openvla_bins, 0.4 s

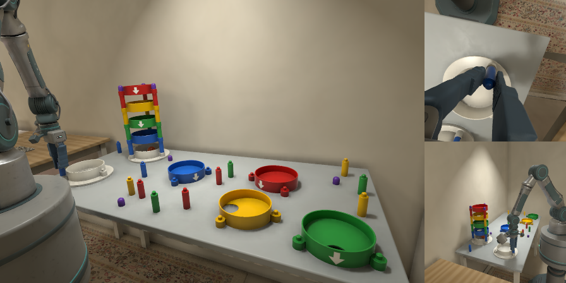R -620 97 954, 6 96 28, -84 -10 53, 20. Base. Camera 397, -6 -96 -28

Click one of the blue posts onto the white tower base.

128 135 130 128 128 128 0 128 128 128
